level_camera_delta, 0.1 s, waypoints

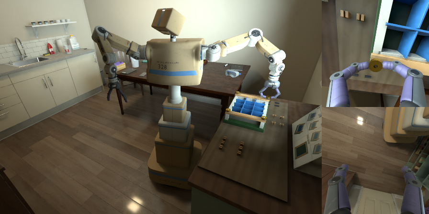R -358 565 1136, 0 100 0, 96 0 -29, 126, tips 0 -74 146, 0 74 147. L 749 613 1127, 0 100 0, -94 0 33, 26, tips 0 23 129, 0 -20 130. Base. Camera 713, -3 49 87, 100 6 0

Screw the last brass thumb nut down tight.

R500500500500500500500 L500499500500501500482t500489495i500518490 B500500500
